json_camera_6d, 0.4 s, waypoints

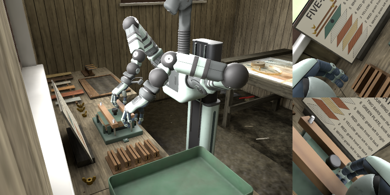R -136 39 1178, 7 95 32, -89 20 -42, 23, tips 13 21 105, 19 56 105, 5 56 105, -9 36 46. L -47 98 864, 3 91 40, 96 -14 24, 32, tips 13 -17 104, 20 -62 105, 5 -62 105, -8 -34 55. Base. Camera 611, -3 -92 -40
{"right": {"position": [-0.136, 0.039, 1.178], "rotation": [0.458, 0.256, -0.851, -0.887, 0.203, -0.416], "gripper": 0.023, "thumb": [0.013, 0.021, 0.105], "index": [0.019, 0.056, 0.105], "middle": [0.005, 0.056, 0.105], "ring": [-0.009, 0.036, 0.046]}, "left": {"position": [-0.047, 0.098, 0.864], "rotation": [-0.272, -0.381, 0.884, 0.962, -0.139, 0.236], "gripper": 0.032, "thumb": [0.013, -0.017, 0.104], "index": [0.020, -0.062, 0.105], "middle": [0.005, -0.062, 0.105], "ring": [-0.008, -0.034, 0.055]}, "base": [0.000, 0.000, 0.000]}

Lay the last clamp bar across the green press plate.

{"right": {"position": [-0.135, 0.056, 1.185], "rotation": [0.450, 0.253, -0.857, -0.890, 0.208, -0.406], "gripper": 0.007, "thumb": [0.013, 0.032, 0.102], "index": [0.019, 0.049, 0.103], "middle": [0.005, 0.051, 0.103], "ring": [-0.009, 0.036, 0.046]}, "left": {"position": [-0.047, 0.098, 0.864], "rotation": [-0.272, -0.380, 0.884, 0.962, -0.139, 0.236], "gripper": 0.031, "thumb": [0.013, -0.018, 0.104], "index": [0.019, -0.061, 0.105], "middle": [0.005, -0.061, 0.105], "ring": [-0.008, -0.034, 0.055]}, "base": [0.000, 0.000, 0.000]}
